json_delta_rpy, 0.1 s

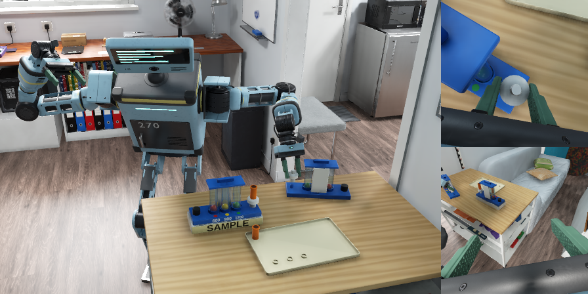R 305 -296 422, 58 70 -42, 81 -53 25, 110. L 329 574 79, 51 19 -84, 33 -94 -1, 40. Base. Camera 1865 409 975, -89 -7 -46, -9 100 1

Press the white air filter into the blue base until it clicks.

{"left": {"position": {"x": 1.1, "y": -0.1, "z": -4.9}, "grip": 0.26}}
